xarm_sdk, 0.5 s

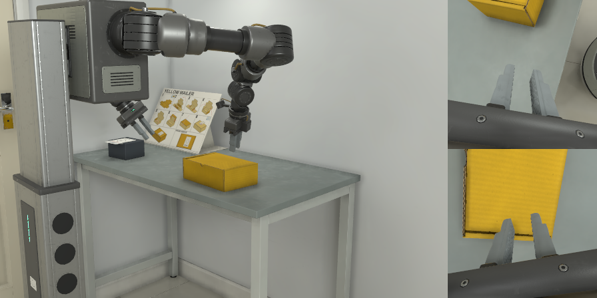R 534 -82 145, 14 30 -94, 91 33 24, 23. L 378 238 161, 46 -41 -79, -88 -14 -45, 22. Base. Camera -666 -1458 525, 63 75 -21, 77 -64 0
right.set_servo_cartesian([534.2, -81.7, 144.8, 165.6, -13.3, 113.5])
right.set_gripper_position(181)
left.set_servo_cartesian([378.3, 237.6, 161.5, -150.5, -25.2, -94.3])
left.set_gripper_position(170)
base.move(0.0, 0.0, 0.0)

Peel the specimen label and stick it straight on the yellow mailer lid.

right.set_servo_cartesian([558.7, -46.4, 164.8, 176.1, -16.7, 71.6])
right.set_gripper_position(73)
left.set_servo_cartesian([369.8, 398.0, 147.5, -130.0, -22.1, -105.8])
left.set_gripper_position(248)
base.move(-0.2, 0.0, 0.0)
